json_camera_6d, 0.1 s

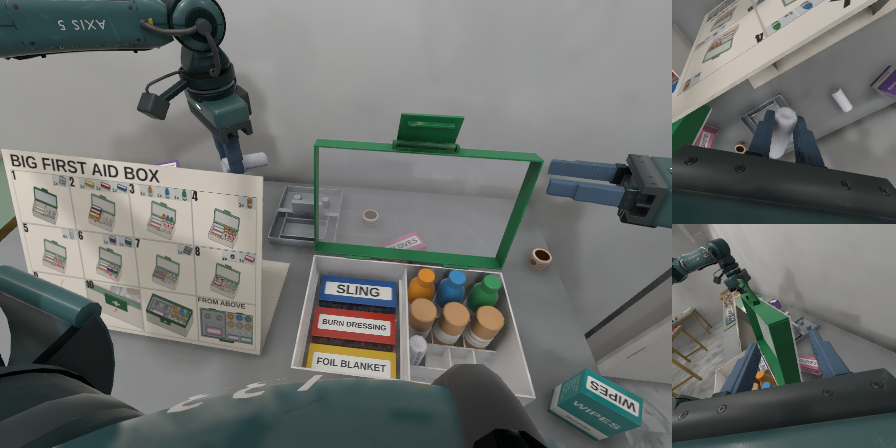R 301 -63 438, -86 -21 45, 50 -47 73, 62. L -170 -100 533, -1 68 74, -63 -58 52, 24. Base. Head 21 47. Camera 554, 0 -68 -73
{"right": {"position": [0.301, -0.063, 0.438], "rotation": [-0.061, -0.854, -0.517, 0.498, -0.475, 0.725], "gripper": 0.062}, "left": {"position": [-0.170, -0.100, 0.533], "rotation": [-0.779, 0.455, -0.432, -0.627, -0.579, 0.521], "gripper": 0.024}, "base": [0.000, 0.000, 0.000], "head": [0.365, 0.822]}

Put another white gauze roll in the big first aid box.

{"right": {"position": [0.303, -0.063, 0.437], "rotation": [-0.062, -0.854, -0.517, 0.495, -0.476, 0.727], "gripper": 0.062}, "left": {"position": [-0.171, -0.100, 0.533], "rotation": [-0.779, 0.455, -0.432, -0.627, -0.579, 0.521], "gripper": 0.020}, "base": [0.000, 0.000, 0.000], "head": [0.365, 0.822]}
